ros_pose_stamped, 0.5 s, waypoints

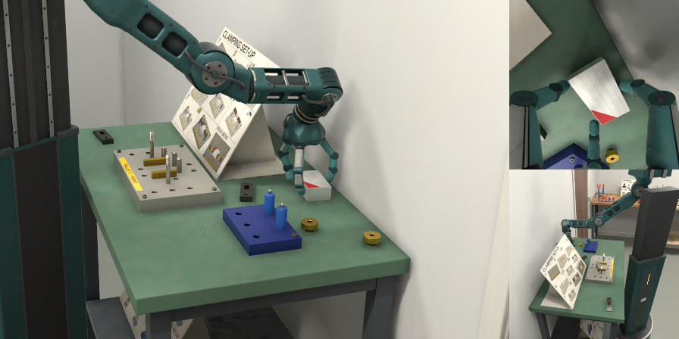R 301 466 32, 10 6 -99, 99 -11 9, 88, tips 0 -51 152, 46 26 153, -46 26 153. Base. Camera 1321 -997 787, -58 72 -38, 77 64 3
pose: {position: {x: 0.3007, y: 0.4656, z: 0.0321}, orientation: {x: 0.743, y: 0.666, z: 0.056, w: 0.009}}
gripper: {position: 0.0877}
thumb: {thumb_x: 0.0000, thumb_y: -0.0512, thumb_z: 0.1525}
index: {index_x: 0.0456, index_y: 0.0264, index_z: 0.1528}
middle: {middle_x: -0.0455, middle_y: 0.0263, middle_z: 0.1527}
base: {forward: 0.0000, left: 0.0000, turn_left: 0.000}

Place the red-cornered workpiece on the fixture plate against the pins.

pose: {position: {x: 0.3008, y: 0.4659, z: 0.0236}, orientation: {x: 0.745, y: 0.665, z: 0.059, w: 0.011}}
gripper: {position: 0.0598}
thumb: {thumb_x: 0.0000, thumb_y: -0.0342, thumb_z: 0.1503}
index: {index_x: 0.0301, index_y: 0.0173, index_z: 0.1501}
middle: {middle_x: -0.0276, middle_y: 0.0157, middle_z: 0.1498}
